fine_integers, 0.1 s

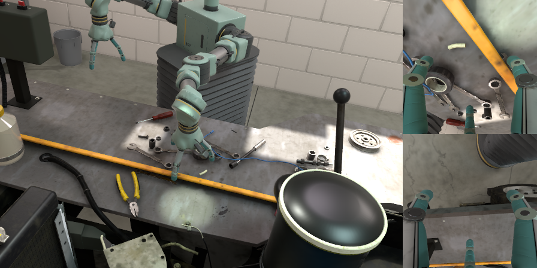R 507 -107 120, 0 0 -100, 0 100 0, 142, tips 0 -82 147, 71 41 147, -71 41 147. L 551 503 30, -15 -13 -98, 90 39 -19, 142, tips 0 82 146, 70 -41 146, -71 -41 146. Camera 1146 1161 796, -56 -57 -60, -75 65 9
50680,-10679,11996,-36,-31393,27,14210,0,-8184,14667,7070,4081,14674,-7070,4080,14674,55135,50346,2992,-16793,-25775,2947,14210,0,8212,14626,7033,-4068,14637,-7069,-4096,14634

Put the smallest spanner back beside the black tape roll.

50678,-10669,11999,-51,-31393,38,14210,0,-8180,14669,7068,4079,14675,-7068,4079,14675,55152,50409,1795,-16769,-25771,3020,14210,0,8213,14623,7065,-4088,14623,-7100,-4111,14621
